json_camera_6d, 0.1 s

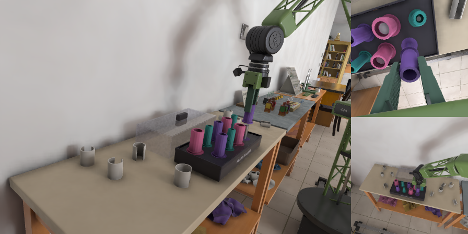R 261 -20 816, -11 95 29, 59 -17 79, 30. Base. Camera 332, 11 -95 -29
{"arm": {"position": [0.261, -0.020, 0.816], "rotation": [-0.799, -0.257, 0.544, 0.591, -0.167, 0.789], "gripper": 0.030}, "base": [0.000, 0.000, 0.000]}

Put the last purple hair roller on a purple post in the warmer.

{"arm": {"position": [0.260, -0.016, 0.817], "rotation": [-0.799, -0.257, 0.544, 0.591, -0.167, 0.789], "gripper": 0.024}, "base": [0.000, 0.000, 0.000]}
